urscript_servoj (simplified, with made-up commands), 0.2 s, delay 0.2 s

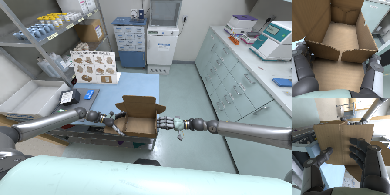R joints 60 58 -113 105 3 34 43, 391 -64 929, 1 97 -25, 1 25 97, 43, tips 0 -32 145, 23 30 147, 0 29 147, -23 30 147. L joints 31 63 -70 93 -33 40 115, 403 175 875, 1 -92 -39, -100 -3 6, 126, tips 0 79 141, 23 -80 141, 0 -81 142, -23 -80 142. Torso joints 828. Base. Head 5 52. Camera 129 6 1548, 62 5 -79, 8 -100 0
right: servoj([1.0408, 1.0175, -1.9721, 1.8327, 0.0584, 0.5927, 0.7578])
right: rq_move(168)
right: set_thumb([0.000, -0.032, 0.145])
right: set_index([0.023, 0.030, 0.147])
right: set_middle([0.000, 0.029, 0.147])
right: set_ring([-0.023, 0.030, 0.147])
left: servoj([0.5442, 1.1038, -1.2296, 1.6258, -0.5791, 0.6936, 2.0079])
left: rq_move(0)
left: set_thumb([0.000, 0.079, 0.141])
left: set_index([0.023, -0.080, 0.141])
left: set_middle([0.000, -0.081, 0.142])
left: set_ring([-0.023, -0.080, 0.142])
set_torso([0.828])
set_base([0.000, 0.000, 0.0000])
set_head([0.0806, 0.9018])

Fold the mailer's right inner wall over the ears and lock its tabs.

right: servoj([1.2753, 0.9808, -1.9906, 2.0491, -0.2867, 0.1546, 0.8755])
right: rq_move(166)
right: set_middle([0.000, 0.030, 0.147])
left: servoj([0.5445, 1.1022, -1.2303, 1.6246, -0.5794, 0.6929, 2.0078])
left: set_thumb([0.000, 0.085, 0.139])
left: set_index([0.023, -0.082, 0.141])
left: set_ring([-0.023, -0.083, 0.141])
set_base([0.000, 0.000, 0.0001])
set_head([0.0778, 0.9001])
